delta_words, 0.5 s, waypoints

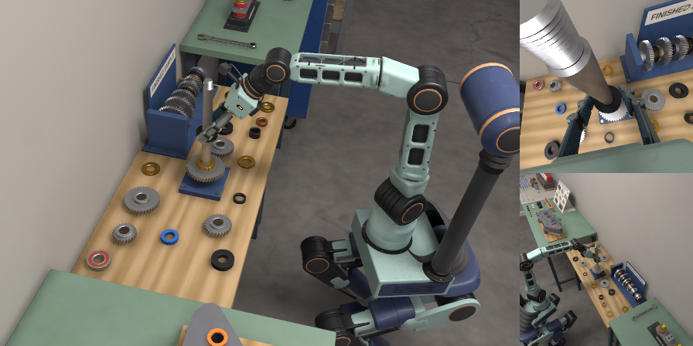R -54 936 1167, -58 81 10, 16 0 99, 58. Base. Camera 1136, 6 68 73, 100 -9 0

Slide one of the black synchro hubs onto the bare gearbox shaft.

R right 1 down 83 away 1 tipaway 0 close 9 B500500500
